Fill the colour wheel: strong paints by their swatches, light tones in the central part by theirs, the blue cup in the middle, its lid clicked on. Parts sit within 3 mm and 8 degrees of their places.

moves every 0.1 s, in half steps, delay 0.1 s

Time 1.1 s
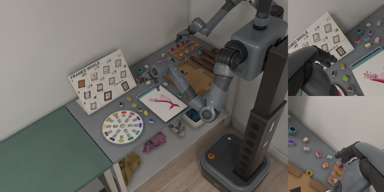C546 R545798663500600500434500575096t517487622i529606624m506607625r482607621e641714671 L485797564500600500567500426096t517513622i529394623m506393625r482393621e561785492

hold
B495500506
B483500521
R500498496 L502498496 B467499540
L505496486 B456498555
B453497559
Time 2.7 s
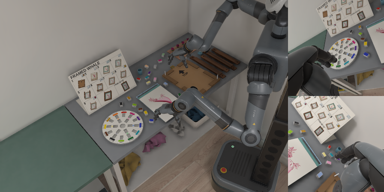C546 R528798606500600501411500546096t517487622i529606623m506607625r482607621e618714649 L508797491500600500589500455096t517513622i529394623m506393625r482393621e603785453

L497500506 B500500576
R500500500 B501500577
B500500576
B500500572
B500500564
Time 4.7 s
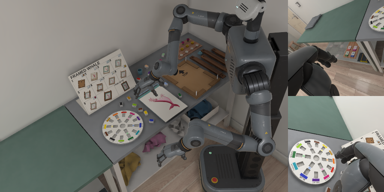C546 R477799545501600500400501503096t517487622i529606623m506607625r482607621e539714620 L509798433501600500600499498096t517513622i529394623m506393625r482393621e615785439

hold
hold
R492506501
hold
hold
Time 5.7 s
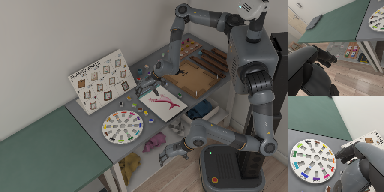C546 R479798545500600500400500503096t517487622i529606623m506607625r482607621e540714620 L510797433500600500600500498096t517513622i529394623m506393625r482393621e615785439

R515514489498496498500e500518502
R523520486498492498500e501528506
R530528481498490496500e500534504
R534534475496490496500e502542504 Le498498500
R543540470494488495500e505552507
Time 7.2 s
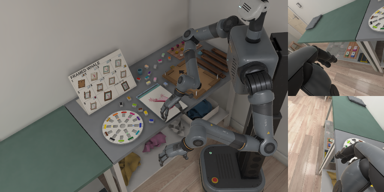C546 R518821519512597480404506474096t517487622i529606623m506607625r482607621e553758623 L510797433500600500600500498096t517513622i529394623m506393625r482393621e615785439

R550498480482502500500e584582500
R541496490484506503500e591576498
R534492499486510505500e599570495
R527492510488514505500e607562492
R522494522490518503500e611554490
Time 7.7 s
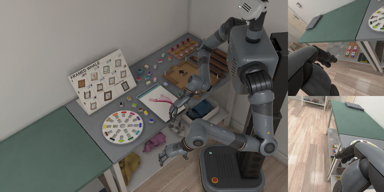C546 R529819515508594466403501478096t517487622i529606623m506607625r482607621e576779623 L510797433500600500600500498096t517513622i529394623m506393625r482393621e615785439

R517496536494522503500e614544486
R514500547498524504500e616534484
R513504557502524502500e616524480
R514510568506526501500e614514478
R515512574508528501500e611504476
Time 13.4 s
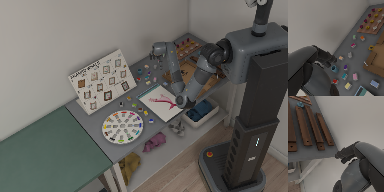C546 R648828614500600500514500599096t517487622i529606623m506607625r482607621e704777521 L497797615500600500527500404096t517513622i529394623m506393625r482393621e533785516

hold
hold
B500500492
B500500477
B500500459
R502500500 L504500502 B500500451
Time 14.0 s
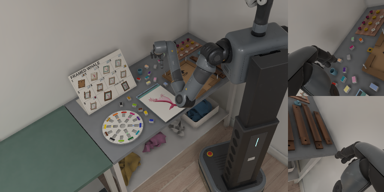C546 R653828612500600500520500598096t517487622i529606623m506607625r482607621e703777516 L502797622500600500521500402096t517513622i529394623m506393625r482393621e532785521

L504500504 B500500456
B500500473
L498500498
L494500495
hold
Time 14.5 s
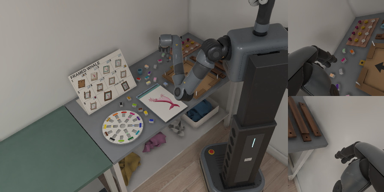C546 R660828609499600500528500596096t517487622i529606623m506607625r482607621e701777509 L511797633500600500512500401096t517513622i529394623m506393625r482393621e531785530

hold
hold
hold
hold
hold
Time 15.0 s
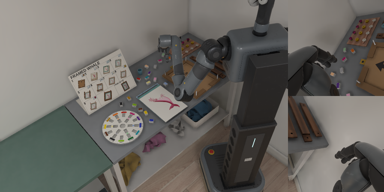C546 R660828609500600500528500596096t517487622i529606623m506607625r482607621e701777510 L510797633500600500513500401096t517513622i529394623m506393625r482393621e531785529

hold
Lr500502500
Lr502520501
Lr504551488
Lr505562459
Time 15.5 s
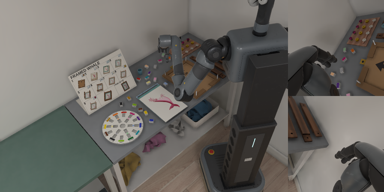C546 R660828609500600500528500596096t517487622i529606623m506607625r482607621e701777510 L510797633500600500513500401096t517513622i529394623m506393625r483405622e531785529

Lr503544449
Lr501517462
hold
Lr500501494
L500502498r500500496
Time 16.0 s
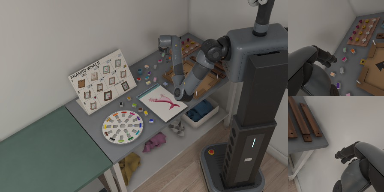C546 R660828609500600500528500596096t517487622i529606623m506607625r482607621e701777510 L510797633500600500513500401096t517513622i529394623m506393625r487460571e531785529

L503510494
L507520487500498500500r500499498
L514536473500496500500
L520550462500494500500t500497501i500502501m500503500
L527562448500492500500t500492502i499508501m500508500
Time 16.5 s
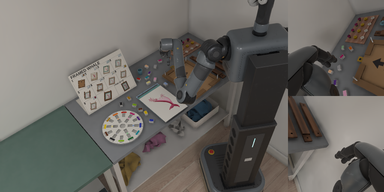C546 R660828609500600500528500596096t517487622i529606623m506607625r482607621e701777510 L512803629500600500515500401096t517513622i529394623m506393625r487460567e534786525

L534570437500490500500t500488502i499511501m500512500
L536574433502490500500t500490501i499512500m500512500
L534574433500490500500t500489500i499511500m500512500
L532576435500490500500t500490500i499512500m500512500
L532580439500488500500t500490500i499512500m500512500
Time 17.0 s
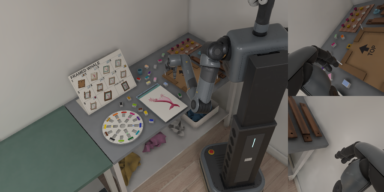C546 R660828609500600500528500596096t517487622i529606623m506607625r482607621e701777510 L521822611500600500523500403071t517498624i527411625m506410625r487460567e552785506

L531584441500488500500t500489500i499512500m500512500e553470447
L529582446500490500500t500490500i500505500m500505500e527466450
L522578456500492500500t500492500i500504500m500505500e513472465
L517570467500494500500t500496499i500504499m500504499r500500499e506482480
L512552481t500501500i500502500m500502500r500501500e495488490
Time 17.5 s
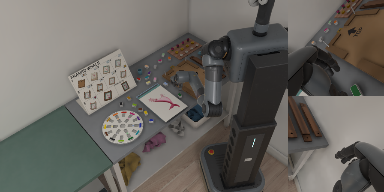C546 R660828609500600500528500596096t517487622i529606623m506607625r482607621e701777510 L528844597500600500532500405044t517484624i526423625m506422625r487460567e564777492

L507534489t500498500i500502500m500501500r500500501e494496495
L502516496500498500500t501487498i500506499m500506499r500500498e498500500
L500506498t500498500i500499500m500501500r500499500e500502500
Li500498500m500499500e500500502
Lr500500501
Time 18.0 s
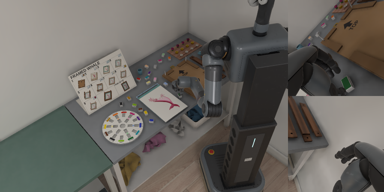C546 R660828609500600500528500596096t517487622i529606623m506607625r482607621e701777510 L530850595500600500533500406034t517477623i526427624m506427624r487459566e564776491

L500500502
L506510505
L509520509
L507528507
L504532502t500496500i500502500m500502500
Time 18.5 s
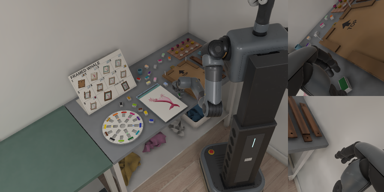C546 R660828609500600500528500596096t517487622i529606623m506607625r482607621e701777510 L531853596500600500533500406040t517482624i526425624m506425624r487460566e565777492

L502524500t500494500i500504500m500504500
L500514500t500494499m500504500e488502503
L500506500t500495499i500504500m500504500e484498499
L500502500500500498500t500496500i500504500m500504500e492500499
Li500504500m500504500e500500502
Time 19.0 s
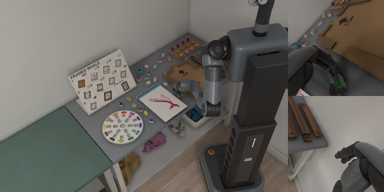C546 R660828609500600500528500596096t517487622i529606623m506607625r482607621e701777510 L531858596500600500533500406029t517475623i526429624m506429624r487460566e564778494

L500500500t500503500i500499500m500501500
Lt500496499i500501500m500501500
Lt501489497i500504499m500504498r500500497
L498488498t501485497i499507499m500506498
L494474495t501487497m500507498r500500497
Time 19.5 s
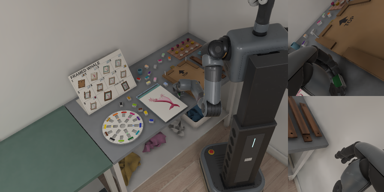C546 R660828609500600500528500596096t517487622i529606623m506607625r482607621e701777510 L531857596501600500533500406026t517473623i526431624m506431624r487460564e564778493

L482460482t501487497i499508498m500508498r500500497
L465454467t501487497r500500497
L446454449500498500500i499508498r500500497
L433460438500496500500r500500497
L426470431500496500500
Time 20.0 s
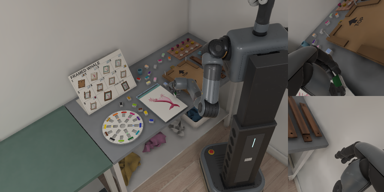C546 R660828609500600500528500596096t517487622i529606623m506607625r482607621e701777510 L522846588500600500534500406025t517473623i525432624m506432624r487459560e558771487

L422478429500496500500t501486496r500499497
L422484427498496500500
L422488427498496500500
L420490425500496500500r500499499e464434481
L420494425500496500500e493466487
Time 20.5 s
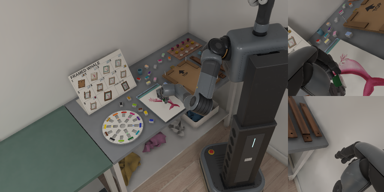C546 R660828609500600500528500596096t517487622i529606623m506607625r482607621e701777510 L501841568501600500538500407025t517473623i525432624m506432624r487459557e546752477

L422496427500496500500e515492491
L424500427500496500500e512502497
L422502425498496500500e500500500
L422504427498494500500e496506504
L420506427e501526510
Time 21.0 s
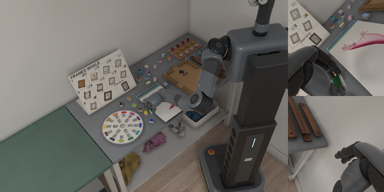C546 R660828609500600500528500596096t517487622i529606623m506607625r482607621e701777510 L477840547500600500543500409025t517473623i525432624m506432624r486458557e545747476

L420510427500496500500e508552521
L420512429500496500500e507566531
L422516427e494566540
L424520427498496500500e472548542
L426526431
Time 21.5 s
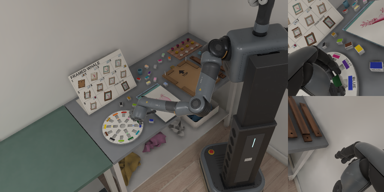C546 R660828609500600500528500596096t517487622i529606623m506607625r482607621e701777510 L458843529501600501545500411025t517473623i525432624m506432624r486458557e546760482

L433530440
L444532449500498502500
L465528465
L482522480
L493512491
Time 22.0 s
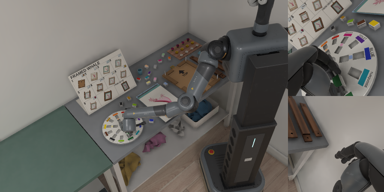C546 R659828609500600500528500596096t517487622i529606623m506607625r482607621e701777510 L444851516500600501547501412025t517473623i525432624m506432624r486458557e534765493

L498504498
L500500500
hold
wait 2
L500500498
L500500496
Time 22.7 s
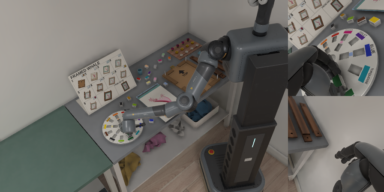C546 R660828609500600500528500596096t517487622i529606623m506607625r482607621e701777510 L443852515500600500547500412025t517473623i525432624m506432624r486458557e532766494

L500500496
L500502498
L500504500
L500504502
L500506500
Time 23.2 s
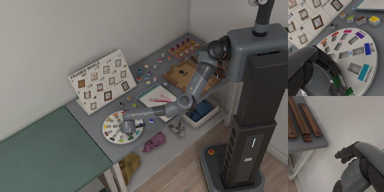C546 R660828609500600500528500596096t517487622i529606623m506607625r482607621e701777510 L444852515500600500547500412025t517473623i525432624m506432624r486458557e532766495

L500506500
hold
hold
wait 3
L500500498
hold
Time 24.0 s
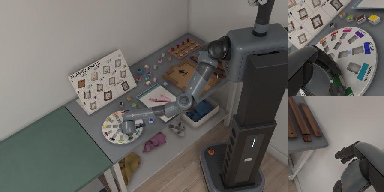C546 R660828609500600500528500596096t517487622i529606623m506607625r482607621e701777510 L443853515500600500547500412025t517473623i525432624m506432624r486458557e531766496

hold
hold
Lt501493499i500504500m500504499
Lt500501500i500501500m500501500
Li500499500m500499500
Lt500501500i500498500m500498500
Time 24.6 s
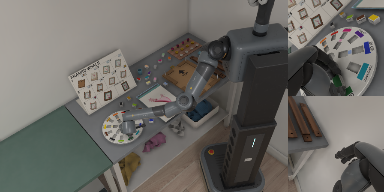C546 R660828609500600500528500596096t517487622i529606623m506607625r482607621e701777510 L443853514500600500547500412028t517475623i526431625m506431625r486458557e531766496

Lt500501500i500497500m500497500
Lt500502500i500497500m500497500
L500502500t500506500i500495500m500495500r500501504
L500500502r500501505
L500496502r500501505
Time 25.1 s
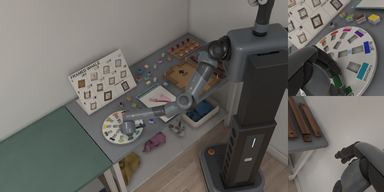C546 R660828609500600500528500596096t517487622i529606623m506607625r482607621e701777510 L443853514500600500547500412038t517480623i526425625m506426625r487459560e531766496

L500490500t500502500r500501506
L502484498r500501505
L502476500500498500500
L509474507500494500500r500500502
L521478516498488500500
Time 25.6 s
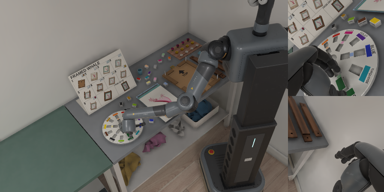C546 R660828609500600500528500596096t517487622i529606623m506607625r482607621e701777510 L444849515500600500548500412041t517482623i526424625m506425625r487460566e533765493

L538484527498478498500
L549488537500470500500
L555492539500466500500
L553494539502464500500e572512482
L549496540502464500500e580538505
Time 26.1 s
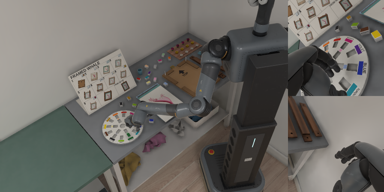C546 R660828609500600500528500596096t517487622i529606623m506607625r482607621e701777510 L455846523501600499567499426041t517482623i526424625m506425625r487460567e547763484

L547498538500462500500
L545500536500462500500e574544525
L545500536500464502500
L547500536500464502500
L549504535498464500500e570542550
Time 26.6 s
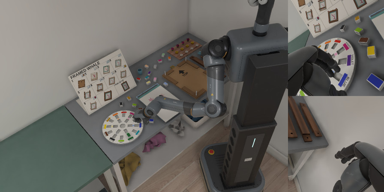C546 R660828609500600500528500596096t517487622i529606623m506607625r482607621e701777510 L468846533500600500588500453041t517482623i526424625m506425625r487460567e567774488

L549508535498464500500e557526539
L547512536500468500500e547516530
L536514527500478500500e532512523
L523514516500488500500e517506514
L509510509e507502507
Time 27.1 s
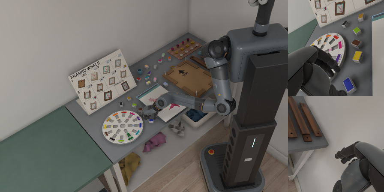C546 R660828609500600500528500596096t517487622i529606623m506607625r482607621e701777510 L480849542500600500598500478041t517482623i526424625m506425625r487460567e583781499

Le502500502
L500500500
hold
L500502500
L500510504e494502499
L497520508e488502497
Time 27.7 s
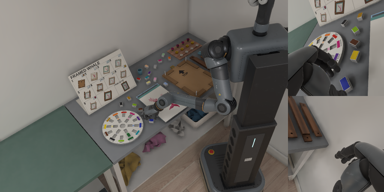C546 R660828609500600500528500596096t517487622i529606623m506607625r482607621e701777510 L480850542500600500598500479041t517482623i526424625m506425625r487460567e583781499

L497528506e483500492
L498530502t500497500i500503500m500503500e481496490
L500524500t500495500i500505500m500505500e483494488
L500514500i499505500m500505500e487494491
L500506500t500496500i499505500m500505500e494498495
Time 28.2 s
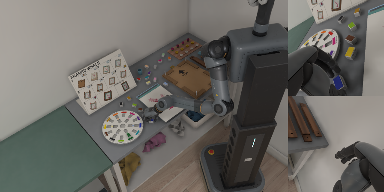C546 R660828609500600500528500596096t517487622i529606623m506607625r482607621e701777510 L480857543500600500598500478033t517478623i526429625m506429625r487460567e579780497

Lt500497500i499505500m500505500e498500498
L500500500t500497500i499506500m500505500
Lt500501500i499506500m500505500
Lt500496499i500502499m500501499
L500498500t501489498i500503499m500503498r500500498
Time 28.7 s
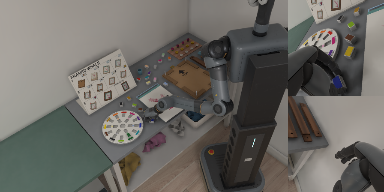C546 R660828609500600500528500596096t517487622i529606623m506607625r482607621e701777510 L480857543500600500598500478027t516478624i525434625m506434625r487460567e578780497

L498490500t502482496i500505498m500505497r500500497e495494491
L492480497500498500500e487488485
L477476490500494500500t501484496i499509498m500508498r500500497e479490486
L459474484500490500500r500500497e468498493
L436474478500486500500e454504500
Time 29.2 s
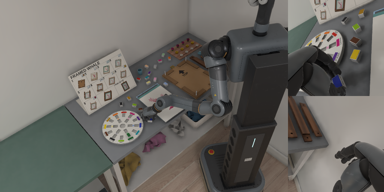C546 R660828609500600500528500596096t517487622i529606623m506607625r482607621e701777510 L476853542500600500598500481025t517475623i525433625m506433624r487460563e576779495

L420478473500482500500r500500497e436498496
L420488473500482500500e425486487
L432500476498484500500e432488492
L453508482498490500500t502484496m500508497r500499498
L473510490500494500500
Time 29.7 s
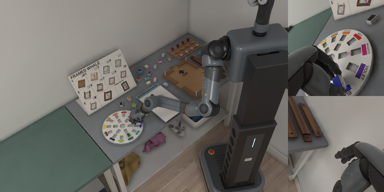C546 R659828609500600500528500596096t517487622i529606623m506607625r482607621e701777510 L457850535501600500600499496025t516475623i525433625m506433625r487460559e560777493

L488508497
L496502500500500502500r500499498
L500500500
hold
hold
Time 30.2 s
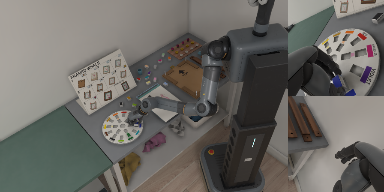C546 R660828609500600500528500596096t517487622i529606623m506607625r482607621e701777510 L455851534500600500600500497025t516475623i525433625m506433625r487458556e557778494

hold
L502504502
L502506502
L500508502
L500508500
L500508500
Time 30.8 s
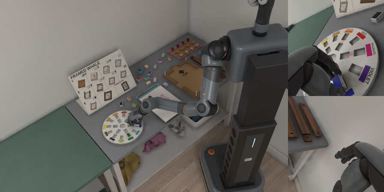C546 R660828609500600500528500596096t517487622i529606623m506607625r482607621e701777510 L455852535500600500600500497025t516475623i525433625m506433625r487458556e557778495

L500506500
L500506500
hold
L500502500
hold
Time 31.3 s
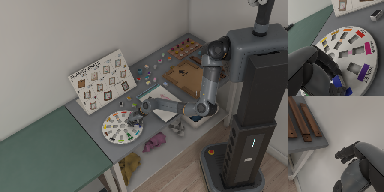C546 R660828609500600500528500596096t517487622i529606623m506607625r482607621e701777510 L455854535500600500600500497025t516475623i525433625m506433625r487458556e557779496

L500500500
hold
Lt502488497i500506498m500506498r500499500
Lt501496499i500502499m500502499r500499500
L500502500t500501500i500499500m500499500r500501500
Lt500501500i500499500r500501500
Lt500501500i500498500m500498500
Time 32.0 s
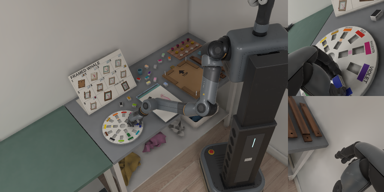C546 R660828609500600500528500596096t517487622i529606623m506607625r482607621e701777510 L455854535500600500600500497028t517477623i525433625m506433625r486458556e557779496

Lt500502500i500497500m500497500
Lt500505500i501492500m500494500r500500502
Lt500506500i501490500m500493500r500501505
L502500500t500504500i501490500r500501507
L502498500t500501500m500496500r500502506
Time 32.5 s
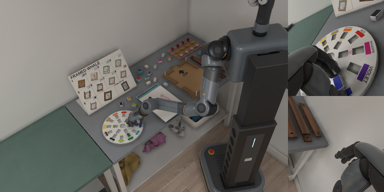C546 R660828609500600500528500596096t517487622i529606623m506607625r482607621e701777510 L455854535500600500600500497040t516482623i526425625m506426625r487459560e557779496

L500492500i500498500r500501505
L500482500i500502500m500499500
L500476500t500496500m500503500r500500503
L493474509500498500500t500495500i500505500m500505500
L486476525i500505500m500505500
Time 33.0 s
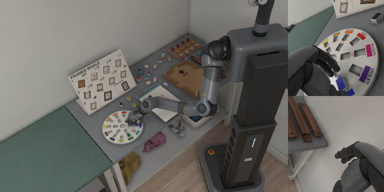C546 R660828609500600500528500596096t517487622i529606623m506607625r482607621e701777510 L455850535500600500600500498040t517481623i526423625m506425625r487460566e557778494

L474482548500496500500i500505500
L464490565500494500500t501500500i500500501m500501500
L455492580500490500500t501495499i500501500m500503499r500499499
L450494588498490500500t500499500i500502500m500501500e440520569
L448496592498490500500t500497499i500504499m500502499r500500499e435516575
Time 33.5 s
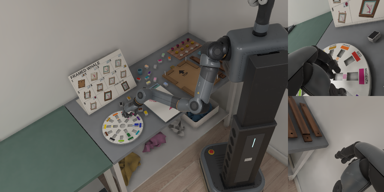C546 R660828609500600500528500596096t517487622i529606623m506607625r482607621e701777510 L446847551500600500600500504031t517476623i526427625m506430624r487460567e549782503

L448498592500488500500t500502501i500502500m500499501r500500501
L450502592500488500500m500499500r500500501
L450504590500490500500
L457508578500492502500
L464510565500494502500
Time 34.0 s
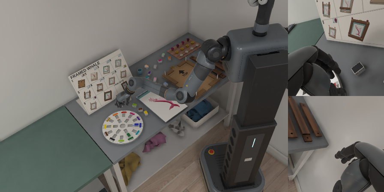C546 R660828609500600500528500596096t517487622i529606623m506607625r482607621e701777510 L432847575501600500599499514031t517477624i526429625m506429624r487459567e533785526

L476514546500496502500
L485512529
L493506511
L498500504500500500500
hold
